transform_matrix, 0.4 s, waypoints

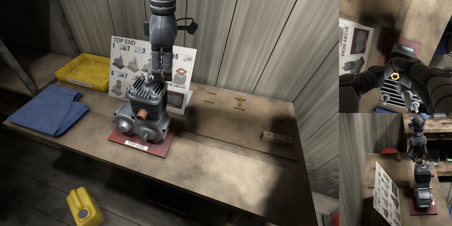R 564 124 301, 0 1 -100, -99 -11 0, 4, tips 0 -16 176, 15 4 174, -15 17 178. Base. Camera 133 14 606, 66 15 -74, 21 -98 0
matrix: 0.114 -0.993 -0.005 0.564 -0.993 -0.114 0.006 0.124 -0.007 0.004 -1.000 0.301; gripper: 0.004; thumb: 0.000 -0.016 0.176; index: 0.015 0.004 0.174; middle: -0.015 0.017 0.178
base: 0.000 0.000 0.000

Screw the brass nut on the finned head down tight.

matrix: 0.792 -0.611 0.001 0.568 -0.611 -0.792 0.007 0.129 -0.004 -0.006 -1.000 0.301; gripper: 0.014; thumb: 0.000 -0.018 0.176; index: 0.015 0.012 0.178; middle: -0.015 0.016 0.178
